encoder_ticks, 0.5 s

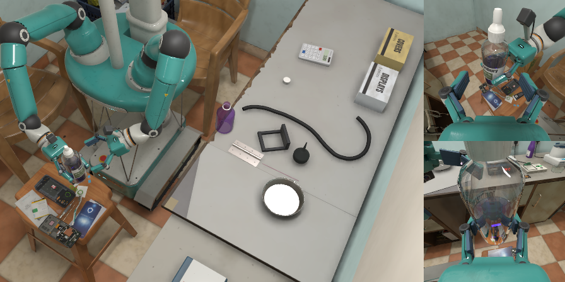R joints -18 63 89 -85 -42 32, 553 200 108, 16 93 -34, 98 -17 0, 57. L joints 30 23 130 -82 -49 15, 508 225 163, 71 -61 -34, -65 -76 1, 96. Torso joints 480. Camera 995 888 1403, -51 -23 -83, -49 87 5
1838,2763,3066,1075,1574,2416,57,2384,2306,3526,1112,1488,2219,96,480

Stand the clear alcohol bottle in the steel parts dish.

1838,2762,3066,1075,1574,2416,48,2349,2328,3513,1163,1502,2194,96,480
